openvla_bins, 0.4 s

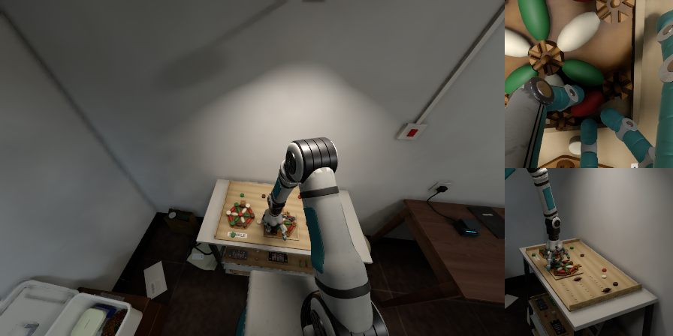R 111 325 955, 0 70 71, -93 27 -27, 26, tips 0 -22 146, 94 -30 143, 12 17 146, -12 17 146, -94 -30 143. Base. Camera 953, 0 -70 -71

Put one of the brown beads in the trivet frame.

164 111 116 128 144 143 77 128 122 128 136 125 122 131 132 128 126 132 128 119 125 121 128 128 128
